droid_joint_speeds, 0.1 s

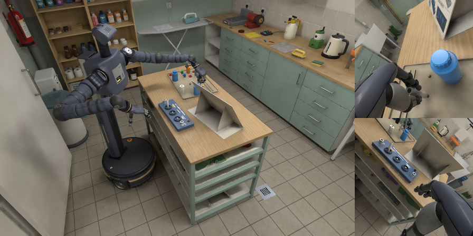R joints 128 89 -118 111 115 -68 -36, 432 -363 1093, 0 0 -100, 56 83 0, 96, tips 15 -12 123, 21 106 124, 4 106 125, -13 107 122, -28 104 102. L joints 48 52 -36 65 74 -61 -24, 640 448 924, 0 0 -100, -94 34 0, 9, tips 15 -32 125, 24 -53 126, 6 -59 125, -10 -40 66, -21 -39 60. Torso joints 730. Base. Camera 994 -1260 1930, -26 73 -63, 96 29 -5

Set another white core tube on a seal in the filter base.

[0.00, 0.00, 0.00, 0.00, 0.00, 0.00, 0.00, 0.00, 0.000, 0.000, 0.000, 0.000, 0.000, 0.000, 0.000, 0.000, 0.000, 0.000, 0.000, 0.000, 0.000, 0.000, 0.000, 0.37, 0.20, -0.17, 0.30, 0.08, -0.32, 0.32, 1.00, 0.000, -0.028, -0.011, -0.003, 0.014, -0.004, -0.005, 0.012, -0.004, 0.000, 0.000, -0.010, 0.000, 0.000, -0.010, -0.002, 0.000, 0.000, 0.00]
